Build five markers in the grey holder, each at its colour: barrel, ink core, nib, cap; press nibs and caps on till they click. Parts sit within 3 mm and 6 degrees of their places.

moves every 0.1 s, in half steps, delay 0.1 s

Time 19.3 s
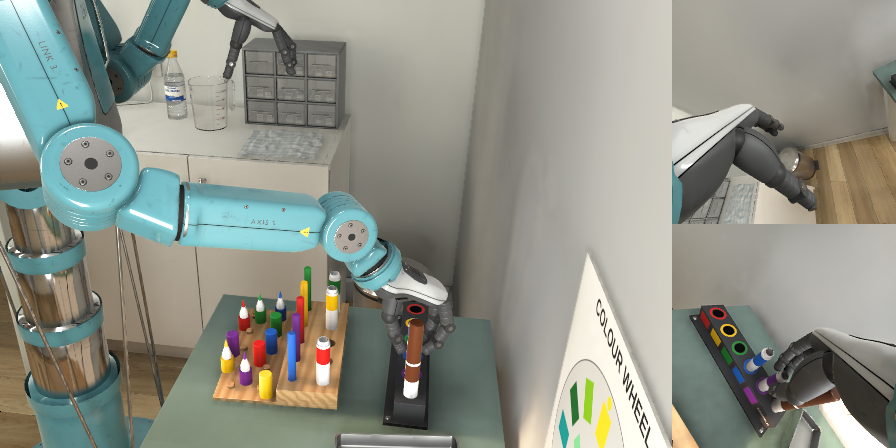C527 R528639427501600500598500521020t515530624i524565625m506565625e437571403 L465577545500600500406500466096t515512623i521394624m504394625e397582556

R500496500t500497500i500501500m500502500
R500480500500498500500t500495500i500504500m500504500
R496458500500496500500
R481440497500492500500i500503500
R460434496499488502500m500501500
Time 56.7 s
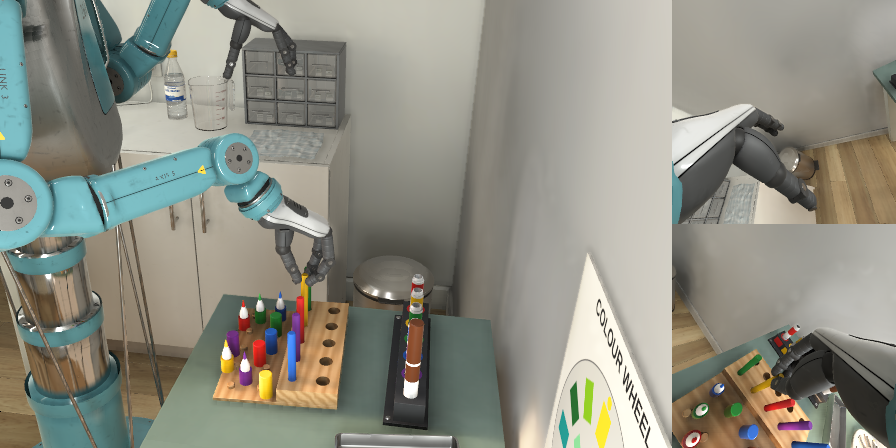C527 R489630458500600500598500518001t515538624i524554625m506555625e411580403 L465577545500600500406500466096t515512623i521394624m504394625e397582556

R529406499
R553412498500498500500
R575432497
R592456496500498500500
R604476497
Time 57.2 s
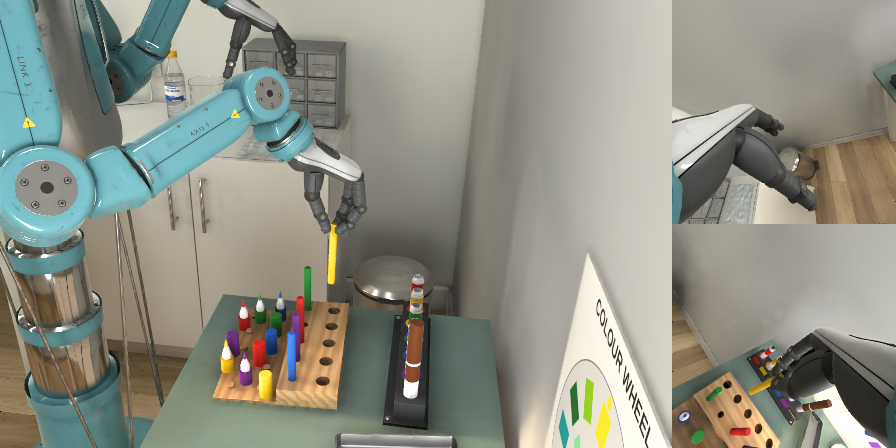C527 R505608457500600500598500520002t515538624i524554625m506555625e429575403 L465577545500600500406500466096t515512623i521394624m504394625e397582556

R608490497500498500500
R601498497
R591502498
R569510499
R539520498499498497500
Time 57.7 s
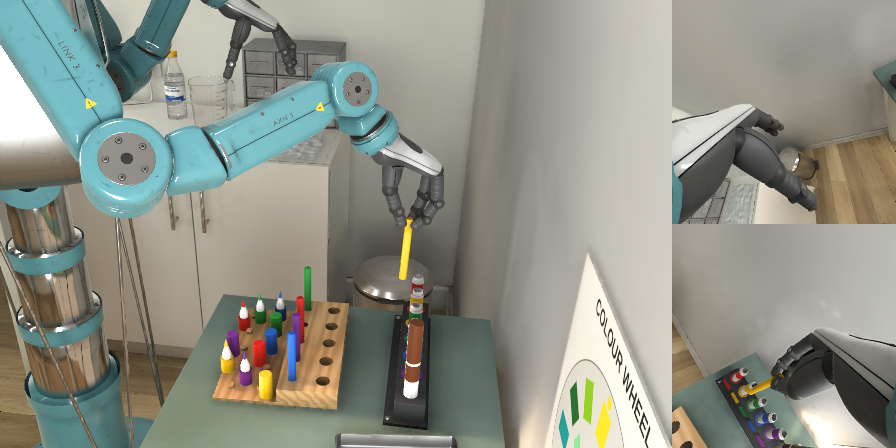C527 R529607456499600500598501521002t515538624i524554625m506555625e444572411 L465577545500600500406500466096t515512623i521394624m504394625e397582556

R514520500
R503510499
hold
R500502500
hold
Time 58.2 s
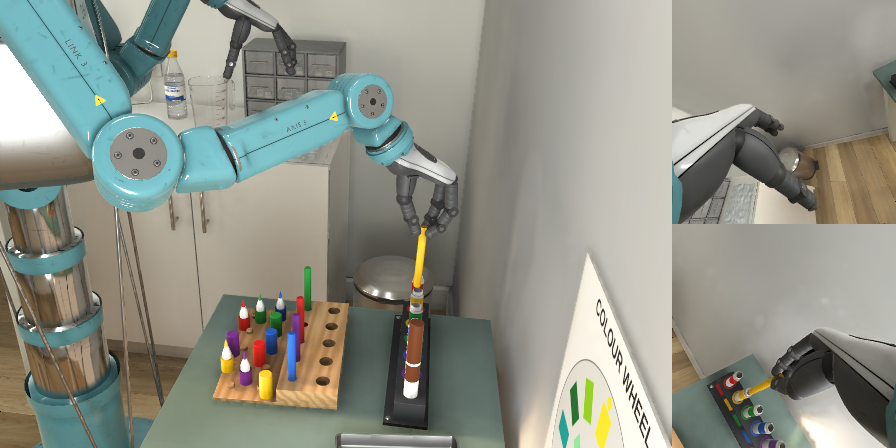C527 R532610456500600500598500521002t515538624i524554625m506555625e446571414 L465577545500600500406500466096t515512623i521394624m504394625e397582556

R502502501
R502504501
R502508501
R502510501
R500512500
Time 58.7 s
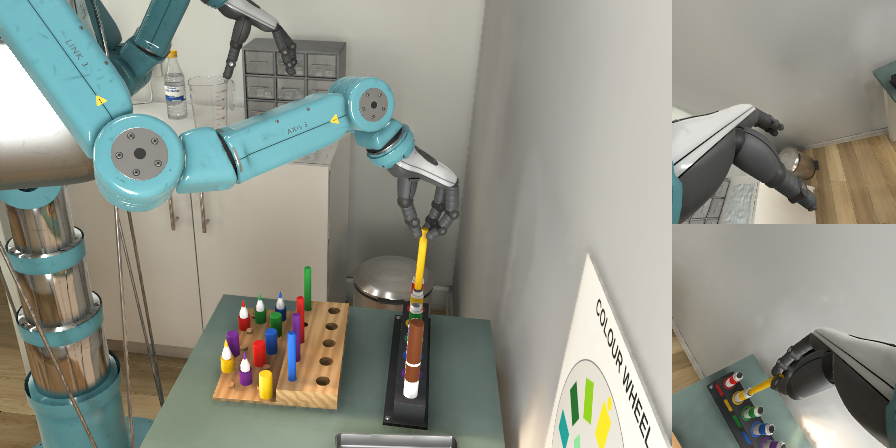C527 R533611456500600500598500521002t515538624i524554625m506555625e446571414 L465577545500600500406500466096t515512623i521394624m504394625e397582556

R500512500
R500512500
R500508500
R500504500t500512496i499493498
hold
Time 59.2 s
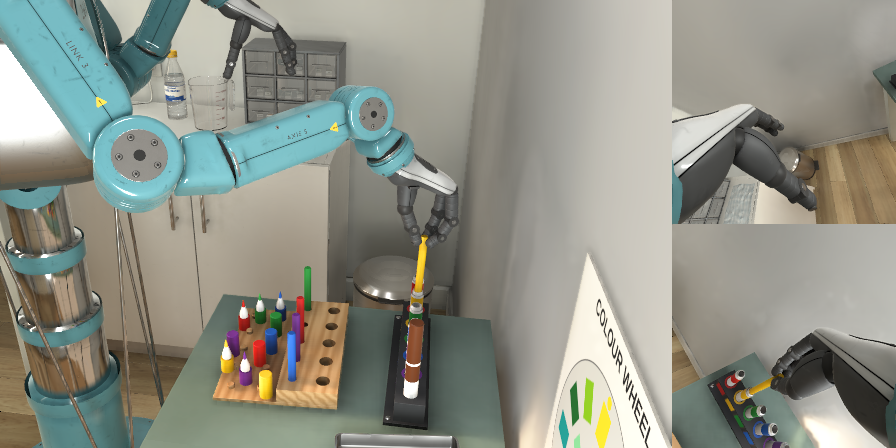C527 R533614456500600500598500521002t515538624i524554625m506555625e446572415 L465577545500600500406500466096t515512623i521394624m504394625e397582556

hold
R497512501
R497528501
R496546500
R497558501
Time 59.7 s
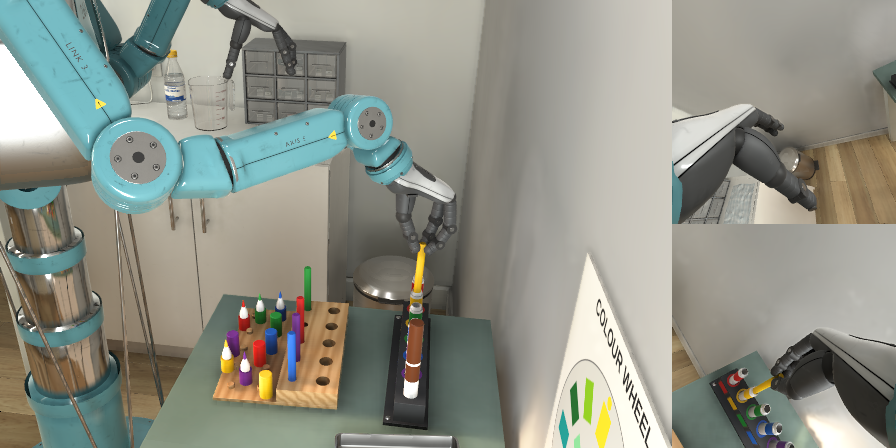C527 R532618457500600500598500521001t515538624i524554626m506555625e445572415 L465577545500600500406500466096t515512623i521394624m504394625e397582556

R498564499
R500562500
R500548500
R500532500
R500514500
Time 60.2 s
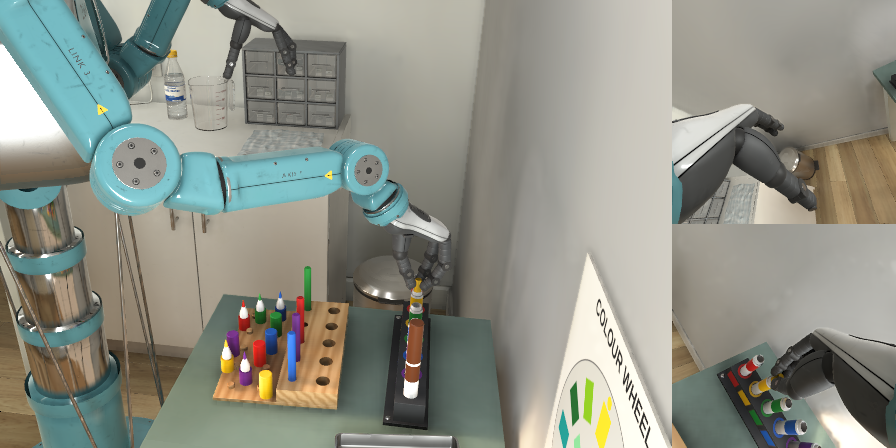C527 R532633456500600500598500521001t515538624i524554626m506555625e444575419 L465577545500600500406500466096t515512623i521394624m504394625e397582556

hold
hold
Rt500509497i499495498m500496498
R498500499t500503499i500498499m500499499
Rt500499500i500501500m500501500
Rt500499500i500502500m500501500
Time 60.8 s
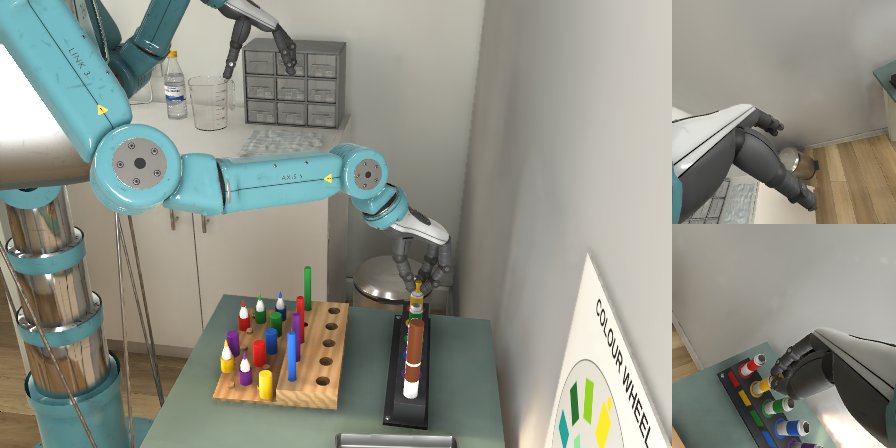C527 R532633457501600500598499522002t515537624i525553625m507555625e443575420 L465577545500600500406500466096t515512623i521394624m504394625e397582556

Rt500498500i500502500m500502500
Rt500498500i500503500m500503500
Rt500495500i499507500m500506500
Rt500497500i499508500m500506501
Rt501500500i499505500m500504501
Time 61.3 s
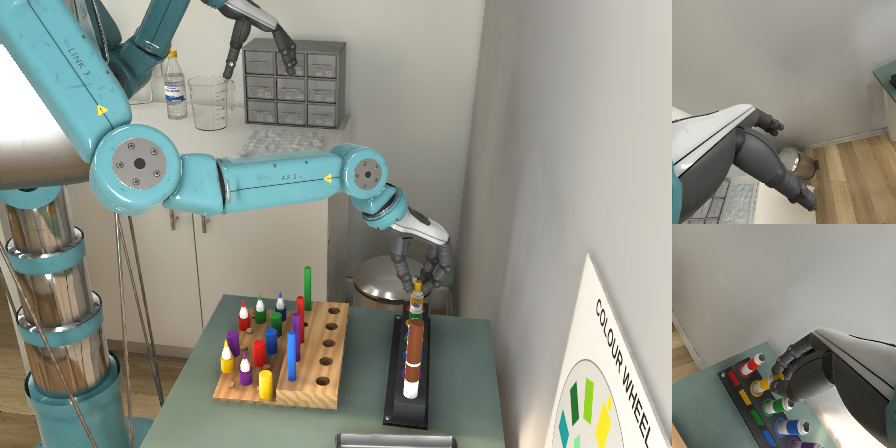C527 R532633456500600500598500521009t514534625i525558626m506559625e443575419 L465577545500600500406500466096t515512623i521394624m504394625e397582556

Rt501498500i499506500m500506501
Ri500502500m500502500
Ri500501500m500501500
Ri500499500m500498500
Rt500499500i500499500
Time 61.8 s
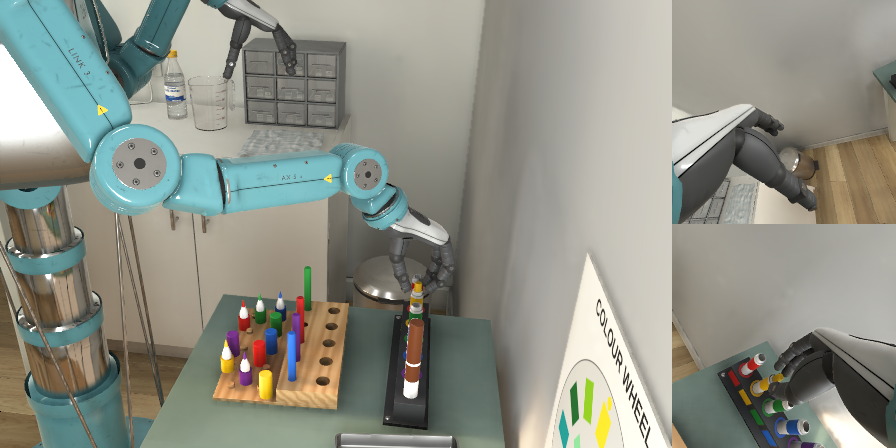C527 R532633456500600500598500521019t515531624i524564626m506564626e443575419 L465577545500600500406500466096t515512623i521394624m504394625e397582556

hold
hold
R494478501t500497500i500502500m500502500
R482458505
R451458514500502500500t500498500
R419470524
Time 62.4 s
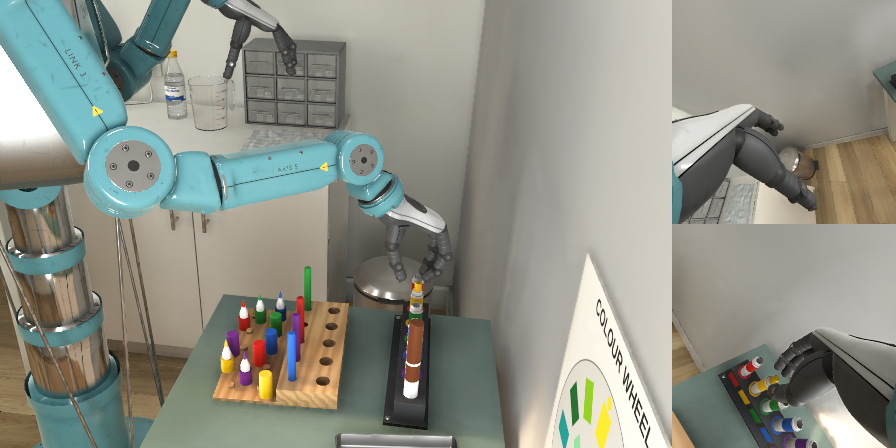C527 R529628457501600500598499521023t515528624i524566626m506565626e442575418 L465577545500600500406500466096t515512623i521394624m504394625e397582556

R400484527501502503500
R395498528501504503500
R395508531
R397514532500502500500e431516490
R410526526
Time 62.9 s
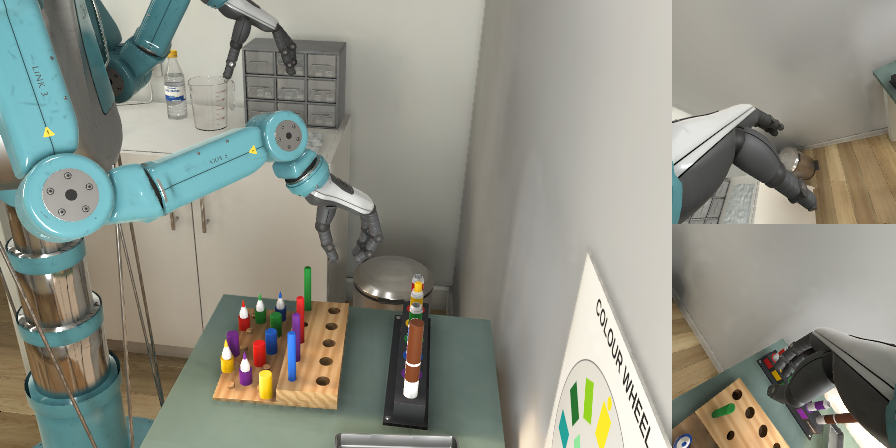C527 R500626466500600500598500518023t515528624i524566626m507566626e421582412 L465577545500600500406500466096t515512623i521394624m504394625e397582556

R431538520
R462542512
R488536504
R499520502
R500506500
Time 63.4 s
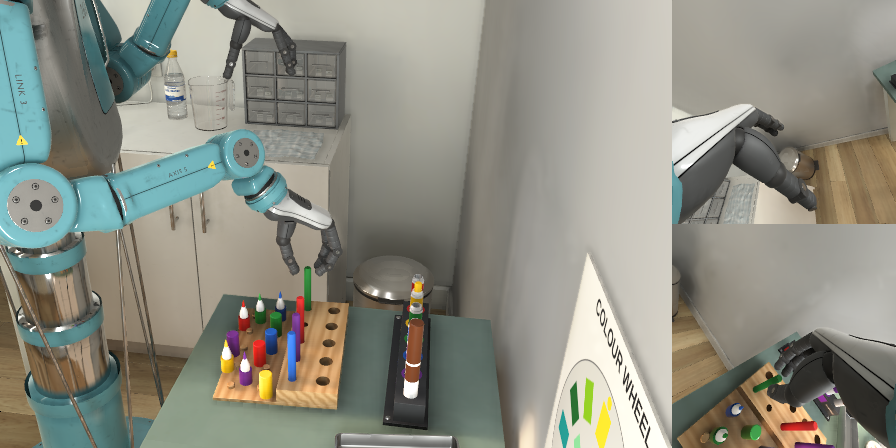C527 R490635468500600500598500518023t515528624i524566626m507566626e414584412 L465577545500600500406500466096t515512623i521394624m504394625e397582556

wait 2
Rt500506500i500495500m500494500
R501500498500502500500
Ri500494500m500494500
Rt500505500i500494500m500494500
Rt500505500i500494500m500494500
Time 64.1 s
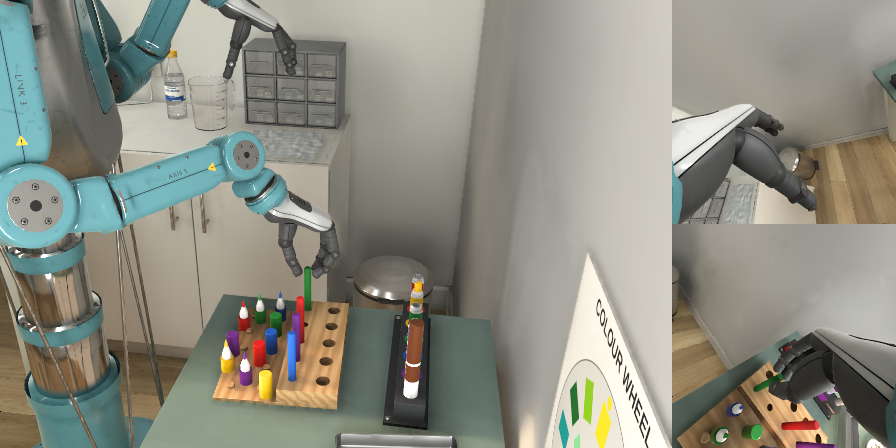C527 R490635468500600500598500518013t515533625i524561626m507560626e413584413 L465577545500600500406500466096t515512623i521394624m504394625e397582556

Rt500505500i500494500m500494500
Rt500505500i500494500m500494500
Rt500502499i500498499m500498499
Rt500507497i499497498m499497497
Rt501513495i499496497m499495496
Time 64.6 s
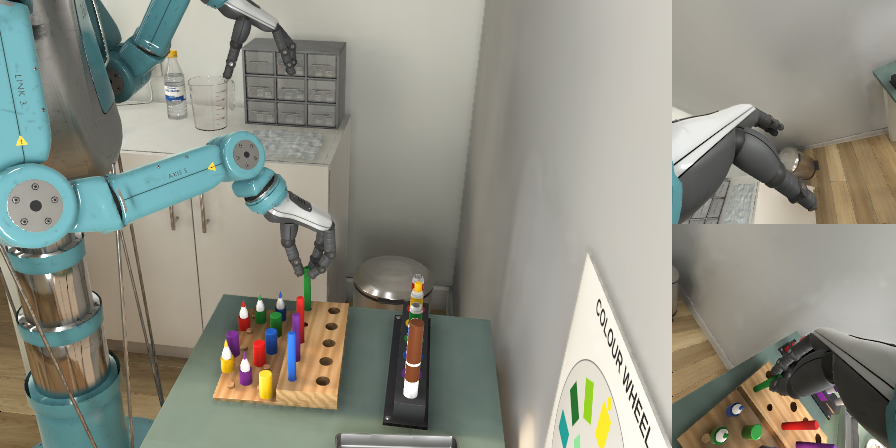C527 R490635468500600500598500518004t515535625i524555626m507554626e413584413 L465577545500600500406500466096t515512623i521394624m504394625e397582556

Rt501515495i499494498m499493497
hold
R500488500t501510497i498495499m500494498
R500468500t501510497i498495498
R503444499
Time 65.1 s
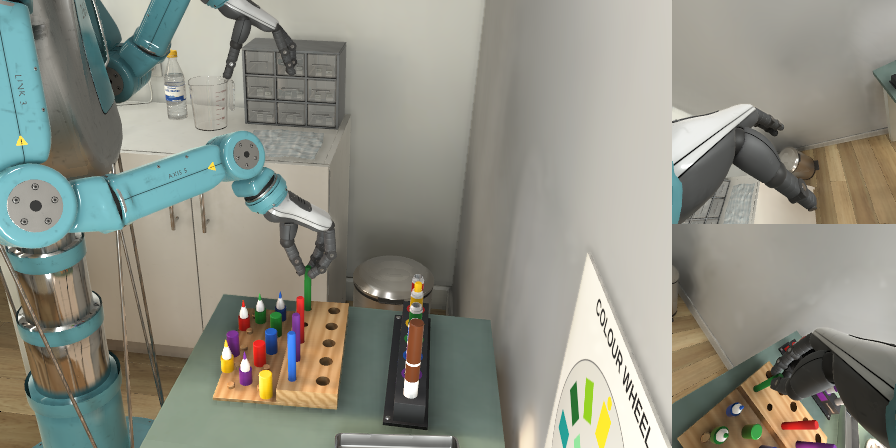C527 R490634468500600500598500518001t515538624i524555626m506554626e414584413 L465577545500600500406500466096t515512623i521394624m504394625e397582556

R507420497500498500500
R517408492
R532410483
R549426474499498502500t501512496m499494497
R565444465
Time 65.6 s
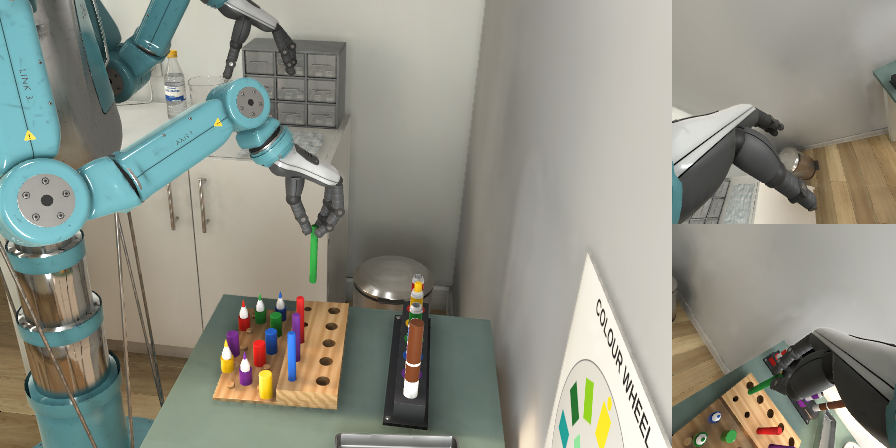C527 R494614466500600500598500518002t515537624i524555625m506554626e420581410 L465577545500600500406500466096t515512623i521394624m504394625e397582556

R576466458500498500500
R583486455t500509497i499496498m500496497
R588498454
R591502453500498500500t500510496i499495498
R583506455t501511496m500494497
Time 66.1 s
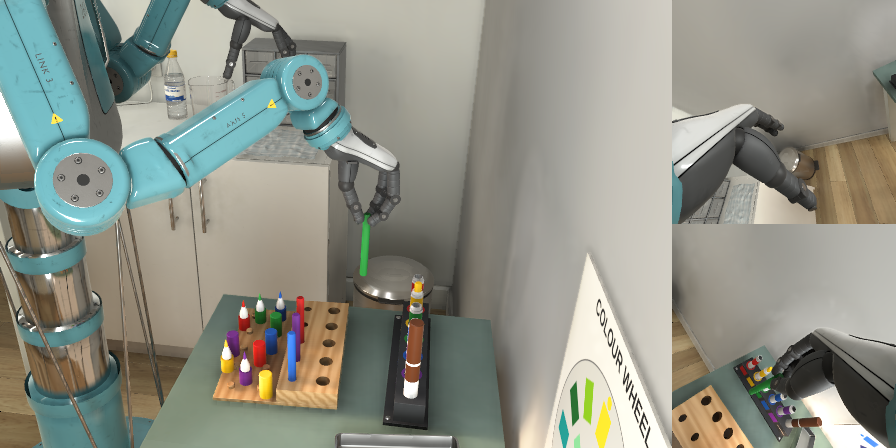C527 R517606454499600500598501520002t515538624i524555625m506554625e437574408 L465577545500600500406500466096t515512623i521394624m504394625e397582556

R572512460t501512496i499494498
R554516470m500493497
R528520485
R509518494
R501510498
